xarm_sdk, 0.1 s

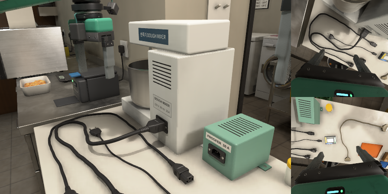R 597 -345 273, 0 0 -100, 0 -100 0, 110. L 641 120 213, 0 0 -100, 0 -100 0, 98. Camera 325 -323 338, 70 62 -36, 65 -76 -4
right.set_servo_cartesian([596.8, -344.5, 273.3, -180.0, 0.1, 0.0])
right.set_gripper_position(850)
left.set_servo_cartesian([640.6, 120.1, 213.0, -179.9, 0.1, 0.1])
left.set_gripper_position(756)

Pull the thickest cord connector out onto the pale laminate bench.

right.set_servo_cartesian([596.5, -344.6, 273.2, -180.0, 0.0, 0.0])
left.set_servo_cartesian([643.2, 110.4, 207.1, -180.4, -1.8, -1.4])
left.set_gripper_position(593)
